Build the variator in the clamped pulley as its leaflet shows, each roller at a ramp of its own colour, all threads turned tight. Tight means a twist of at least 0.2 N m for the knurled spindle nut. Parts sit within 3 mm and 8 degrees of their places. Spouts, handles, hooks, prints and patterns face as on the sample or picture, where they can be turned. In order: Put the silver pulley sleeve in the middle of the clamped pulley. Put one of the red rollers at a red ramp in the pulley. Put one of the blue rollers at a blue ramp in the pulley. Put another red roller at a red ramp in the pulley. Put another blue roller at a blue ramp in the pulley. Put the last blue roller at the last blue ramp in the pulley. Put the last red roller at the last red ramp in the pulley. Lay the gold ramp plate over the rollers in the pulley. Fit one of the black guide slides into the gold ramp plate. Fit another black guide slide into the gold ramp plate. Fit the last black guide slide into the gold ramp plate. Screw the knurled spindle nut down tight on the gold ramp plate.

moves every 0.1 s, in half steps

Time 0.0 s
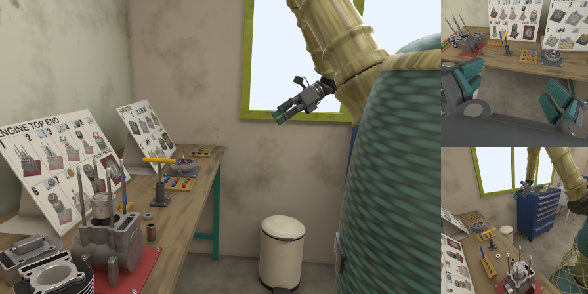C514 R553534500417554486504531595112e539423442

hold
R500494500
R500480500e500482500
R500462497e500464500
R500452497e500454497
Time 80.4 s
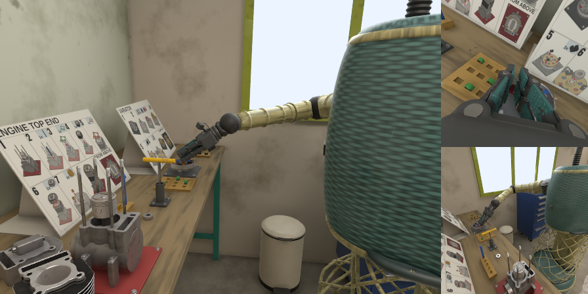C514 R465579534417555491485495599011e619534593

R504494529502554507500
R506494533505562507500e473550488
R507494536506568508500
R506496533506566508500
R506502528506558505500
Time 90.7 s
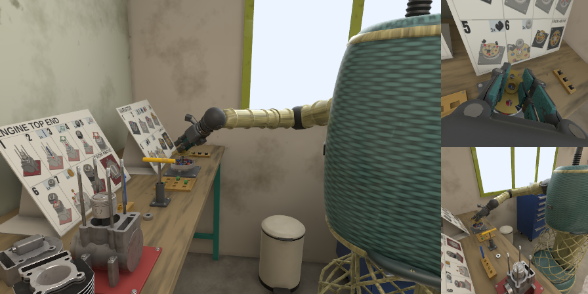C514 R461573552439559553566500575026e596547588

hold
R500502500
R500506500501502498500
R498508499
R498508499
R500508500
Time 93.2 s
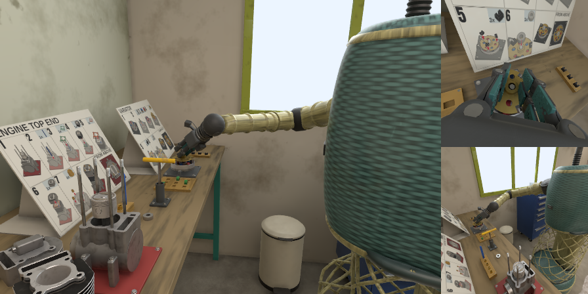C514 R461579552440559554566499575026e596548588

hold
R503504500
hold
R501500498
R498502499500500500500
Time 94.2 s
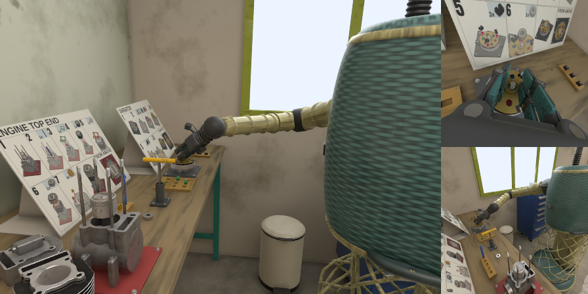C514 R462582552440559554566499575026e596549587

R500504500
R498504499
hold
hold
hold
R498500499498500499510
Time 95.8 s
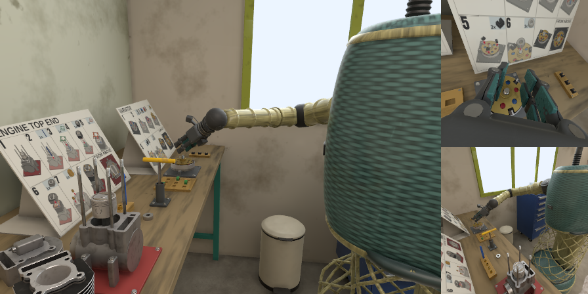C514 R462574555435560548559500581036e600544589

R501492540497458497500e579466518
R502504551498448496500e594464517
R504508555498444496500e585460513
R504506552497444497500e572458510
R503506547497448497500e553458507
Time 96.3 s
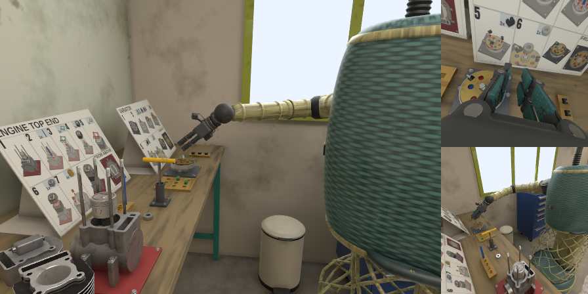C514 R462576568424563512516499599023e620534593

R504504542498456496500e533454507
R502504538500460497500e516454505
R502504535500462497500e507464504
R504504537500464497500e499480502
R502504535500464497500
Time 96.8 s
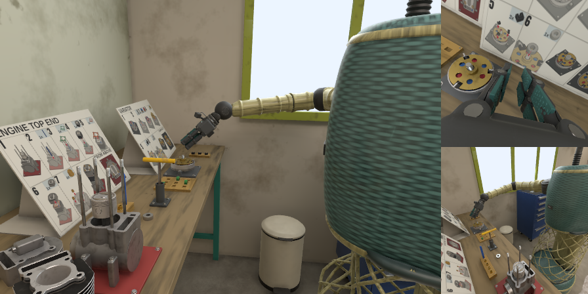C514 R463577579426566485479500598023e625524594

R502506533500464497500
R501506534501460496500
R501506540503454497500
R503506544503450497500
R504508549503444497500
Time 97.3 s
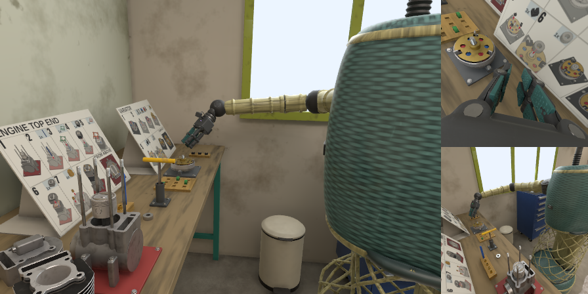C514 R464579590441569457441500581023e618528594

R504510555505438497500
R504512558505434497500
R504510555505434497500
R505512551507438498500
R506514549508444496500
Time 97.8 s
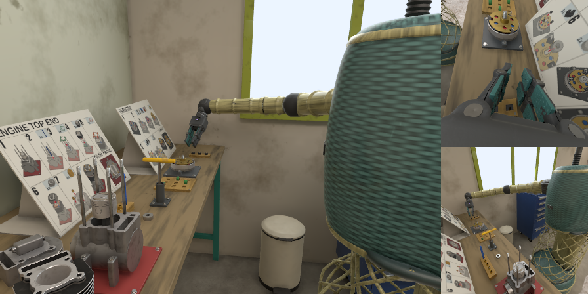C514 R466582606475571435406499534023e590531590

R506520541508454496500
R502524530507464498500
R503522518504476498500
R502516510504488498500
R502508504504494498500
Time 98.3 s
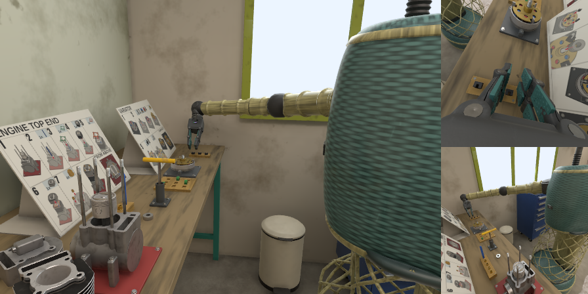C514 R467588613492573432401499511023e570532583

R500502500
hold
hold
hold
R500502500
R500508503
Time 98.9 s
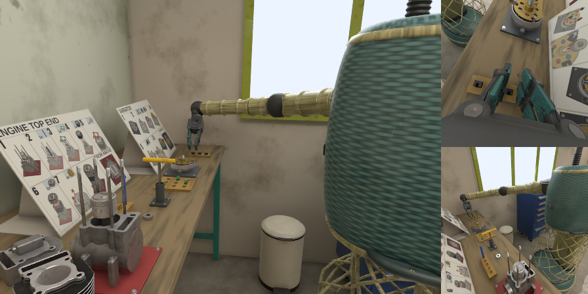C514 R467588613493574433401500510023e569532583

R501514506
R499518507
R499518504
R500516500
R501510498
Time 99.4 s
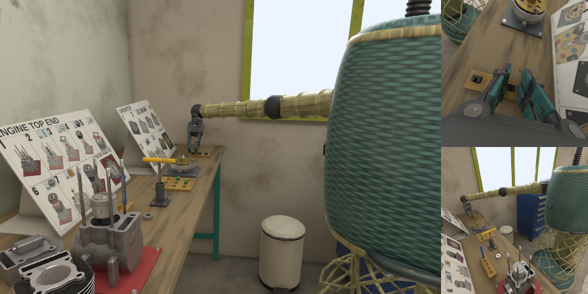C514 R467593614493574433401500510023e566534581

R501502498500500500486
hold
hold
hold
hold
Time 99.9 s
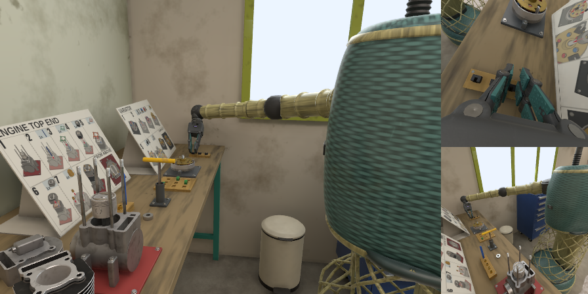C514 R467593614493574433401500510016e566534581

R498490499
R500478497
R501462496501502498500
R502450491500506500500
R501452477500516500500
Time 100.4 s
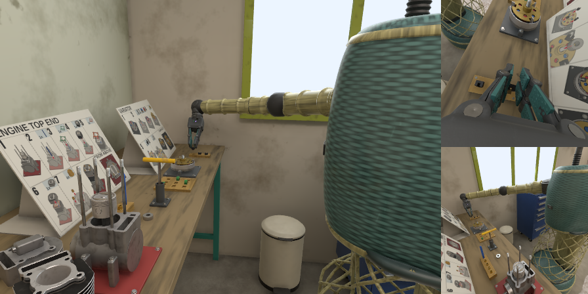C514 R467585613491574434401500514016e570531583

R503464461500528500500e592498536
R504476444499540502500e615504540
R506484433499548502500e626502536
R506488420497556500500
R507490413497562500500
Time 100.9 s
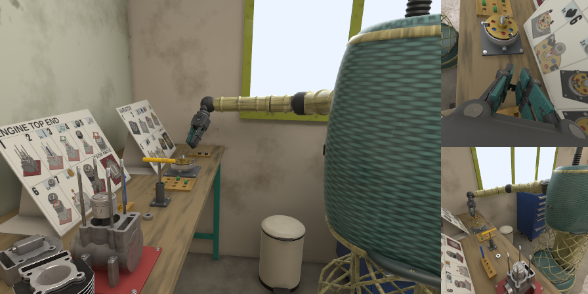C514 R468580595465575444416500554016e599530592

R508490408499564502500
R507490410499564502500
R507490418497558500500e572454507
R507492428498550499500e543448504
R507494438500546500500
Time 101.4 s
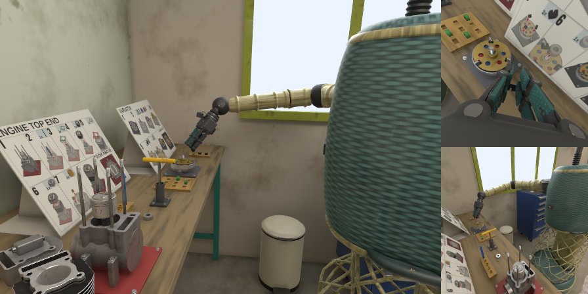C514 R469578576442574467451500587016e622520595

R505496440500542500500
R507496441500540500500
R504494441500540500500
R504496441498540499500
R504498441498540499500
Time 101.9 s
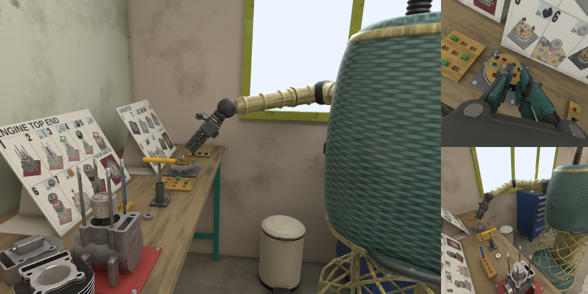C514 R471577558433574494492501600016e624517595

R505504447500538500500
R505506463500528500500
R502502478500518500500
R500500490
hold
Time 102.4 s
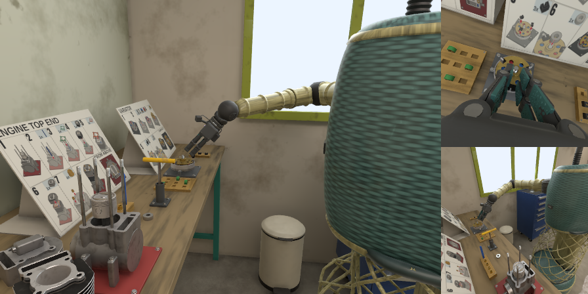C514 R472578551433574506510500599016e619518595

hold
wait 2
R498500499
R496504499
R494506501
R493506502
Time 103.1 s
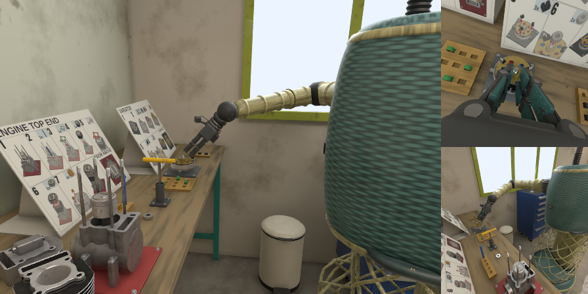C514 R471579551433574506510501600016e618518595

R493506502
R497508500
R500510497
R501510498
R501510498
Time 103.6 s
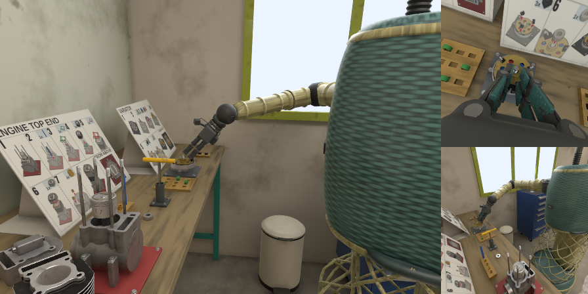C514 R470581551433574506510501599016e617519595

R503510500500500503500
R504508498501500508500
R504508498501500511500
R503510500501500508500
R501510498
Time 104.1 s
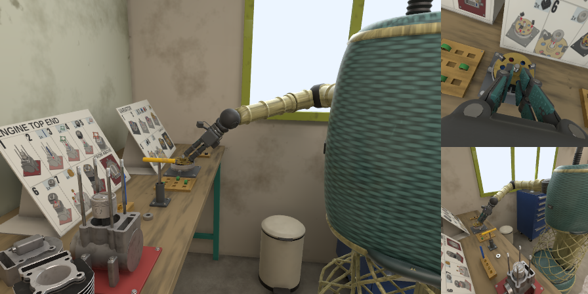C514 R471583551428569507510501600016e620521595

R501510498
R501510498
R501512498
R500500500500500500500
hold
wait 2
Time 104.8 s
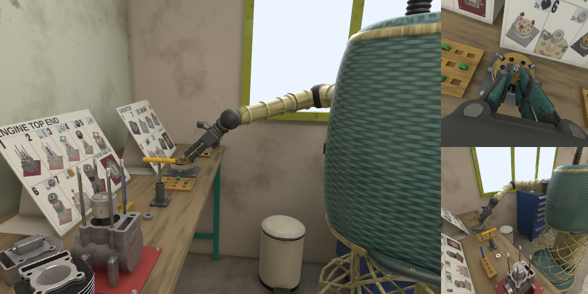C514 R471583551428569507510500600016e620521595

hold
hold
R498498499501500493500
R498496499500500487500
hold
R500498500500502497510
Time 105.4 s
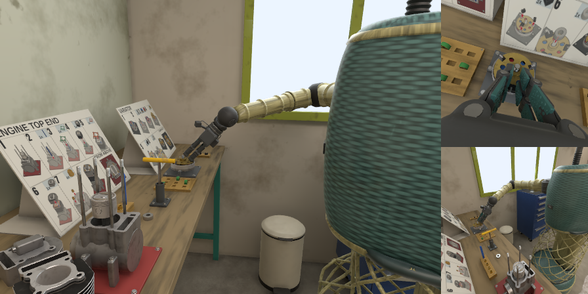C514 R470583551432573507510500600016e618519595

R500498500500502500508
hold
hold
hold
R498492499
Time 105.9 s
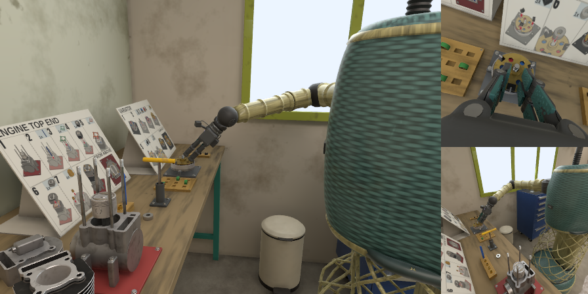C514 R470583551432573507511500599024e618519595

R500482500
R502476510500506500500
R504474521500516497500
R507482539499528494500
R508494553499538494500
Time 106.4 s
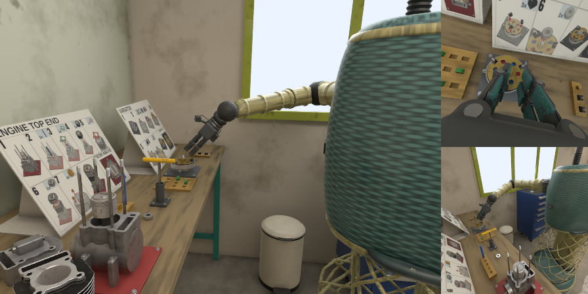C514 R471578556435574515522500598024e618517595

R511504571498550493500
R515508582498558490500
R518510589498562490500e476508498
R518510592496564492500
R519512593494566492500
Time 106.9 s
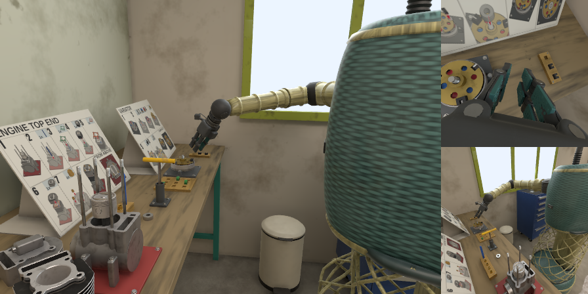C514 R476580579455579542568500573024e614518594

R519510593494566492500
R521510592495566493500
R521510592494566495500
R522512587493562496500e470510496
R520512580493558496500e470510496
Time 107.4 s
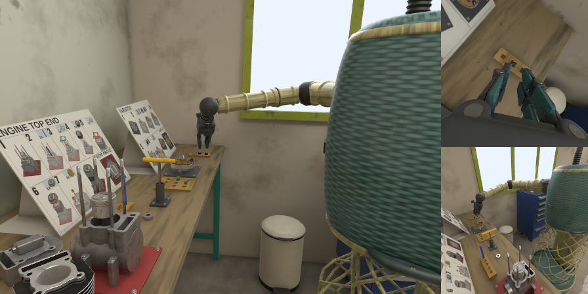C514 R481583604489584552598500521024e605519594

R518518566494548498500e473512496
R514520550496538499500
R510520532498526499500
R506514518500514500500
R502506507
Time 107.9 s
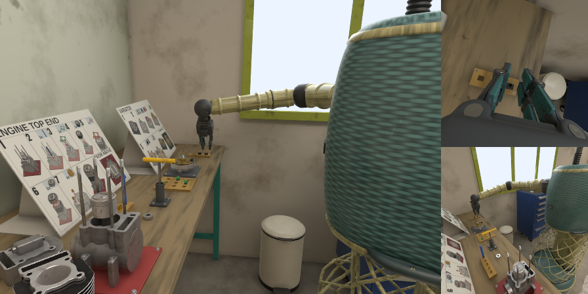C514 R485588617506587550599499490024e601521593

hold
R500498497500500500500
hold
R498500499
hold
hold
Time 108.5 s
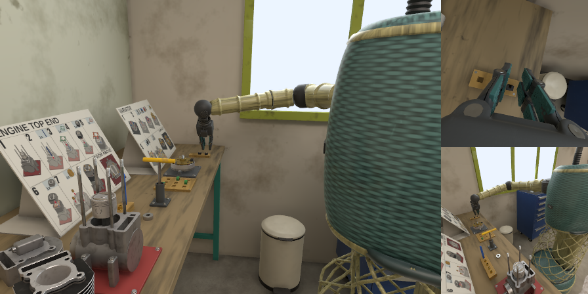C514 R485588617506587550599500489024e600521593

hold
R500502497
R500506497
R501514498
R500518500
R498520499
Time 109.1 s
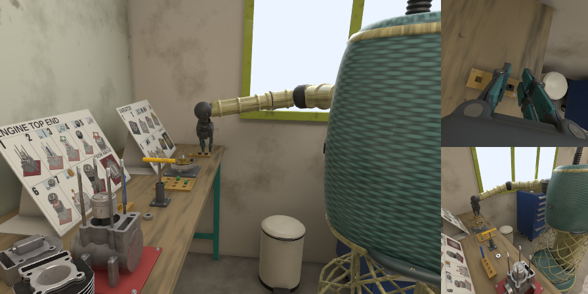C514 R485591617506587550599499489024e600522593

R500516497
R500508497
hold
hold
R500498500500498500485
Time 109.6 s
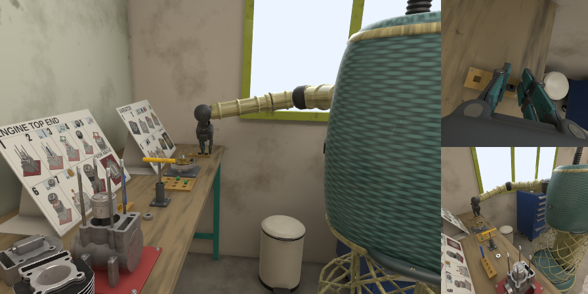C514 R485593617506587550599499490024e600523593

hold
R501498498500500500500
hold
hold
hold
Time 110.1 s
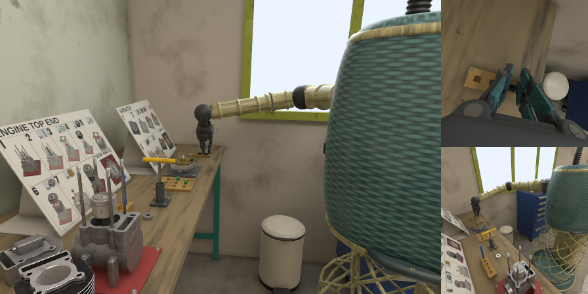C514 R485593617506587550599499490016e600522593

hold
hold
hold
R500492497
R500480497
R498464496
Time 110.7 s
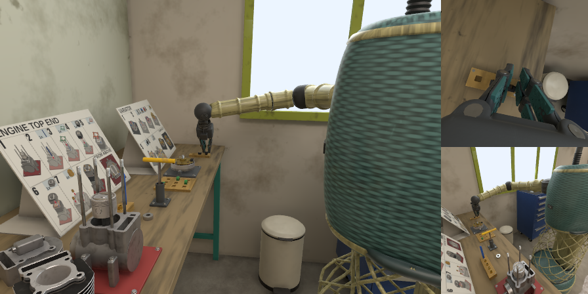C514 R485591617505587550599499490016e600522593

R495454491500498500500
R488454477500494500500
R480462461500490500500
R470476442501484498500e480500496
R460486426501480498500
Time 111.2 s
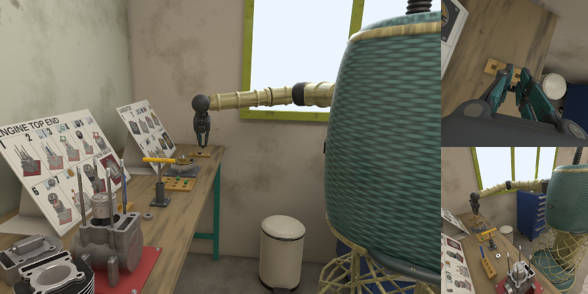C514 R479581607501587550600499500016e598519593

R454490411500476500500
R450488403500474500500
R450488400500472500500
R449488399497472500500e453504488
R450490403497474500500
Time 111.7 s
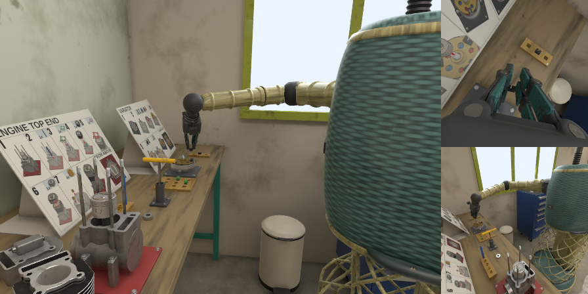C514 R466578580488587548597499525016e587518590

R454494408500474500500
R461496422500478500500
R469502436499484502500
R480504458499488502500
R489504476
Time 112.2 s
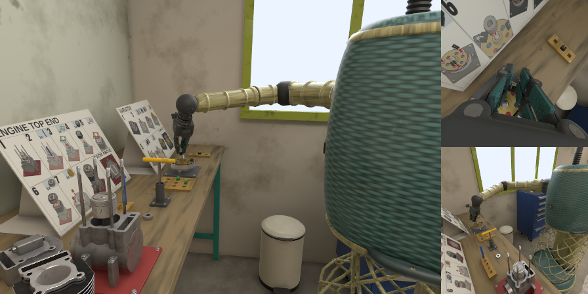C514 R457578564480587546592499540016e577518587

R494500488500498500500
R498500496
hold
hold
hold
R500500500
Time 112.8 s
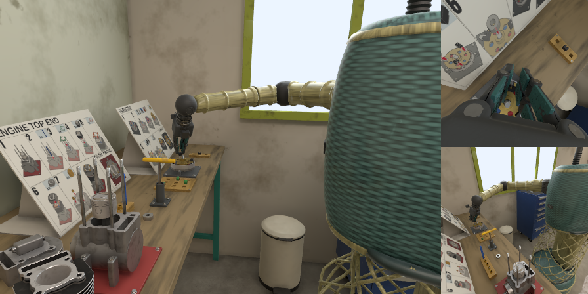C514 R456579563480587546591499540016e576518587

R499502504
R498504506500498500500
R498506506
R499508504
R500508503e504512501
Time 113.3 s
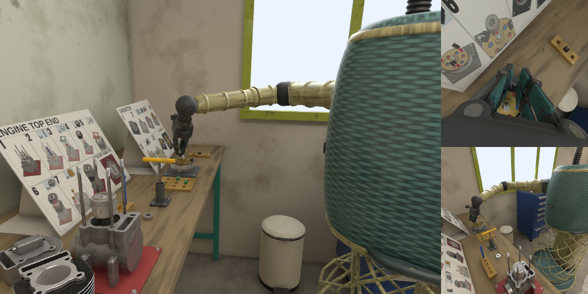C514 R456580564480587546591499541016e577519587

R500508503
R499510502
R500510500498500499500
R500510500494500498500
R499510502493500496500
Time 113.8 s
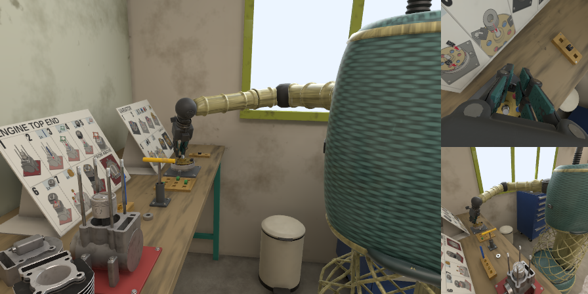C514 R456583565481588544591500541016e577521587

R499512502493500496500
R499512502494500498500
R499512502
R500510500
R500512500
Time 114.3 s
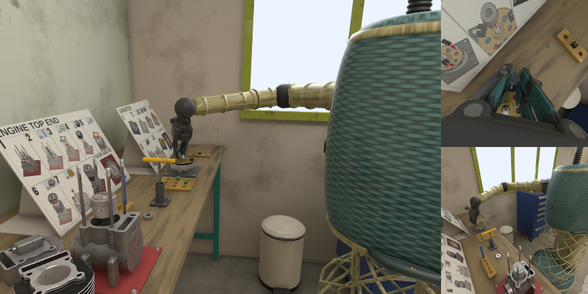C514 R456584565482590540591500541016e577521587

R499514502
R500500500
hold
R500500500500500500500
hold
hold
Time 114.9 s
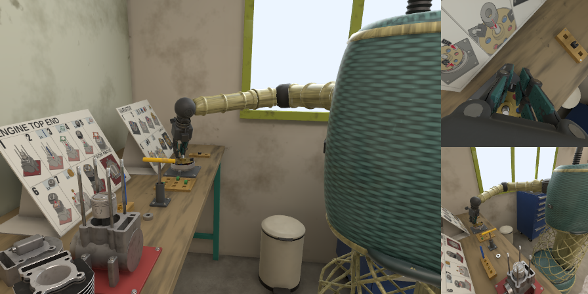C514 R456584565482590540591500541016e577521587

hold
R498498499506500502500
R500496497509500505500
R501496498
R500498500502500501510
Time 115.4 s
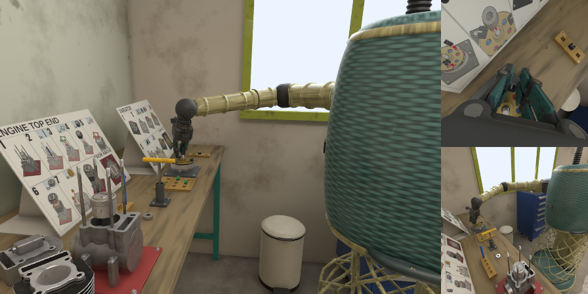C514 R456584565480588543591500541016e577521587

R500500500500500500508
hold
hold
R500496497
R500490497
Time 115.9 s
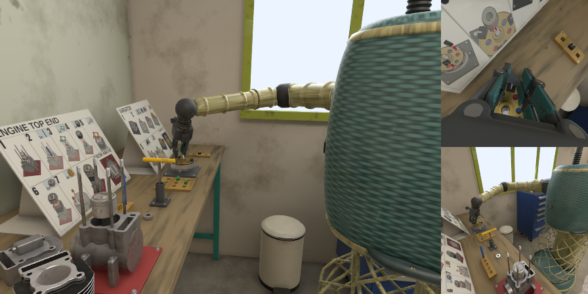C514 R456583565481588543591500541024e577521587

R502484501
R506478512500504500500
R510476526500508500503
R516484547500514500503
R522496565502518501500
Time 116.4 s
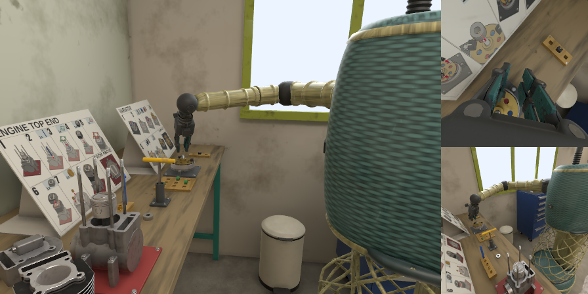C514 R459579573484588545594500534027e580518588

R531506582503524500500e531506510
R535510596503528500500
R537514603503528500500
R537512603502530501500
R537512600502530501500
